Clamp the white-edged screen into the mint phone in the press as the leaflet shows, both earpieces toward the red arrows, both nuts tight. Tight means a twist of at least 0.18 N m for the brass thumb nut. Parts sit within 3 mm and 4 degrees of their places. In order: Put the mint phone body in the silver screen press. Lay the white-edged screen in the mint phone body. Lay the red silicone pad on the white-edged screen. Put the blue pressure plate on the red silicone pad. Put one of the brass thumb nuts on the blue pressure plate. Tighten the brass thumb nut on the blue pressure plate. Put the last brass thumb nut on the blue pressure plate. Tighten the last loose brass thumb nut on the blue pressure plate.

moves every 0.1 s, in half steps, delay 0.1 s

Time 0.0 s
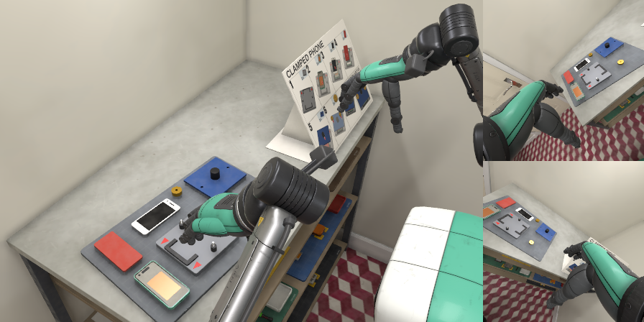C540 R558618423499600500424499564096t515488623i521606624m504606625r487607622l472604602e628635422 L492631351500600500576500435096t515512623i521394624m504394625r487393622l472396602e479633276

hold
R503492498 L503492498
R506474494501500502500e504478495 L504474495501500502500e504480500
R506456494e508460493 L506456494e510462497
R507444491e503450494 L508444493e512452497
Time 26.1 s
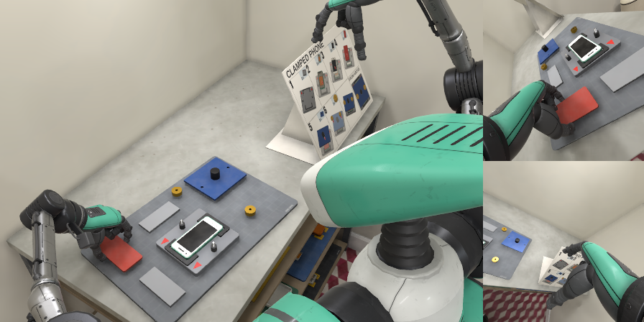C540 R547598459500600500435500576096t515488623i523606624m506606625r490540566l479539559e616615445 L422696403500600500435500424032t515486624i515421625m506456573r490460565l479461558e441641314

L501474498m500500497r500500497
L501452498m500500497r500500497l501499497e501476498
L504434501500496500500m500500497r500500497
L527428503500472500500
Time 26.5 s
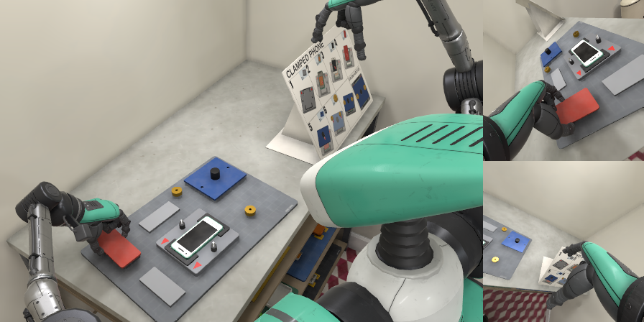C540 R547598459500600500435500576096t515488623i523606624m506606625r490540566l479539559e616615445 L422689403500600500435500424032t515486624i515422625m506456569r490460561l479460555e441638313

L553436503499448497500t501491499m500500497r500499497l500500498
L567460503502434497500e504468431
L572486504502428497500e507468438
L574498503503426495500m500500497r499499498l500499499e511472450
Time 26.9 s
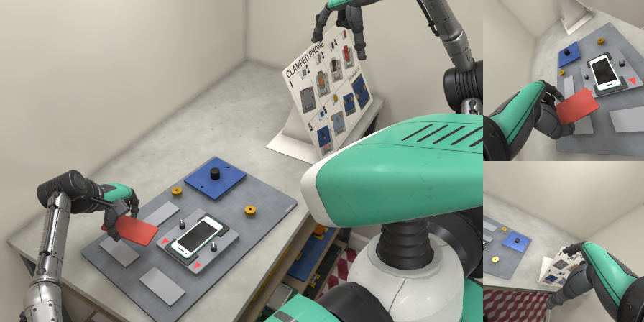C540 R547598459500600500435500576096t515488623i523606624m506606625r490540566l479539559e616615445 L434678405500600501469501405032t515486624i515422625m506456566r490459558l479460553e442632303

L573500505502428494500
L571498505502432494500
L571498505502432494500m500499499r500499499l500499499
L573500505502426494500e501484532
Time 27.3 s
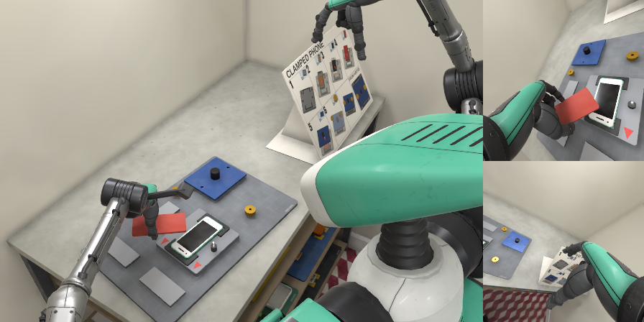C540 R547598459500600500435500576096t515488623i523606624m506606625r490540566l479539559e616615445 L450678406503600503520502402032t515486624i515422625m506456563r490459557l478459552e444626296

L576500504500422493500e496498554
L568508506500430493500e497500570
L553520506501444496500e503490569
L536534504499462497500
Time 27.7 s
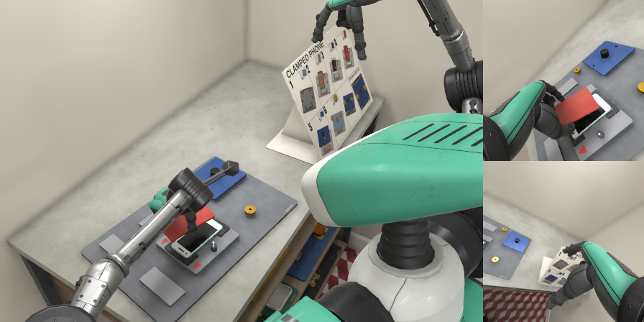C540 R547598459500600500435499576096t515488623i523606624m506606625r490540566l479539559e616615445 L465679408505600506566501425033t515486624i515422625m506455563r490458556l478458551e444624306

L519544500499480497500
L506544499
L501534498
L501522498
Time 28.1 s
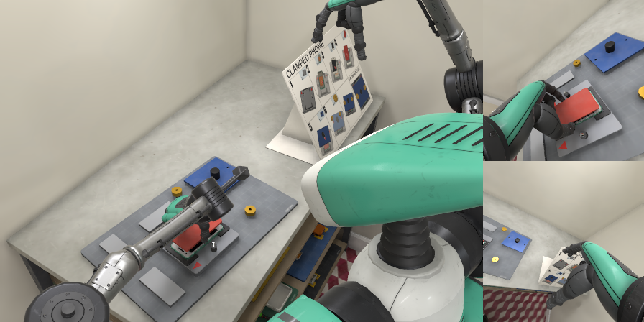C540 R547598459500600500435500576096t515488623i523606624m506606625r490540566l479539559e616615445 L468688408506600506576500435033t515486624i515422625m506455563r490458556l478458551e444625314

hold
L500502500
hold
hold
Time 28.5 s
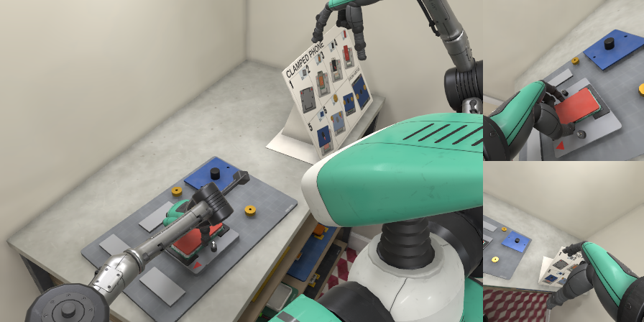C540 R547598459500600500435500576096t515488623i523606624m506606625r490540566l479539559e616615445 L468690408506600506576500435033t515486624i515422625m506455563r490458556l478458551e443626315

L500500500499500502500
L500502500501498503500
L500504500
L500506500
